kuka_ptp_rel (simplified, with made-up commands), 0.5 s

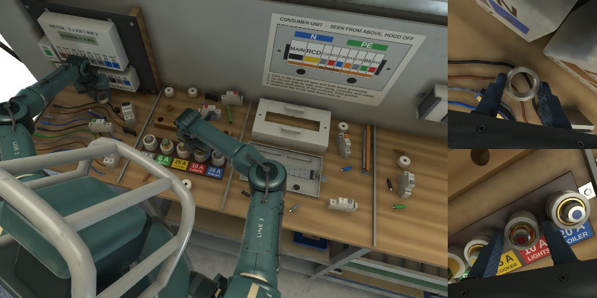R joints 83 -10 -101 62 -99 77 -102, 483 114 53, 13 -1 -99, -6 -100 0, 54. L joints 84 60 -103 51 94 -63 26, 535 582 50, 17 11 -98, 56 -83 0, 43. Torso joints 383. Base. Camera 58 -196 943, 45 23 -86, 44 -90 -1

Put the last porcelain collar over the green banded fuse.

R: PTP_REL {A1 6.32, A2 1.05, A3 3.23, A4 3.05, A5 4.25, A6 4.76, A7 0.55}
R: GRIP(48.7)
L: PTP_REL {A1 13.37, A2 9.33, A3 -2.01, A4 15.18, A5 -4.28, A6 -10.27, A7 5.40}
L: GRIP(33.8)
